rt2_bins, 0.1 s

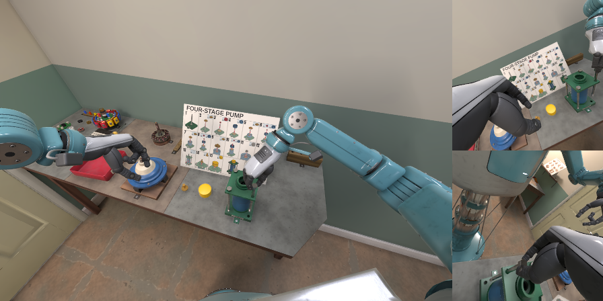R 376 -157 243, 0 1 -100, -27 96 1, 4, tips 16 33 124, 16 59 126, 7 45 62. L 418 141 341, -14 -31 -94, -91 42 0, 15, tips 15 -26 125, 15 -68 126, 7 -44 74. Base. Camera 113 -16 684, 68 -14 -72, -20 -98 0

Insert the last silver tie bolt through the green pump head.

0 128 128 120 128 128 128 255 128 128 128 128 128 128 128 128 128 128 128 128 128 128 128 214 128 128 128 128 128 128 128 128 128 128 128 128
